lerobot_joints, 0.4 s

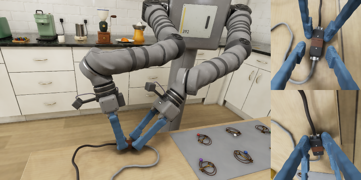R joints 68 -15 79 72 -9 -117 -118, 643 -354 831, 21 30 -93, -94 -18 -28, 25. L joints 67 -17 -85 39 -117 43 -44, 635 -305 833, 31 -62 -72, -95 -17 -26, 44. Camera 1014 -329 1200, -90 2 -44, 0 100 6
{"right_j1.pos": 68.0, "right_j2.pos": -15.4, "right_j3.pos": 79.2, "right_j4.pos": 72.3, "right_j5.pos": -8.6, "right_j6.pos": -117.2, "right_j7.pos": -118.3, "right_grip.pos": 20, "left_j1.pos": 66.7, "left_j2.pos": -17.0, "left_j3.pos": -84.8, "left_j4.pos": 38.5, "left_j5.pos": -116.9, "left_j6.pos": 42.9, "left_j7.pos": -44.4, "left_grip.pos": 35}

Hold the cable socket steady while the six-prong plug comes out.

{"right_j1.pos": 68.0, "right_j2.pos": -15.3, "right_j3.pos": 79.3, "right_j4.pos": 72.3, "right_j5.pos": -8.5, "right_j6.pos": -117.3, "right_j7.pos": -118.3, "right_grip.pos": 0, "left_j1.pos": 65.2, "left_j2.pos": -18.2, "left_j3.pos": -83.1, "left_j4.pos": 35.1, "left_j5.pos": -114.1, "left_j6.pos": 41.1, "left_j7.pos": -49.1, "left_grip.pos": 35}
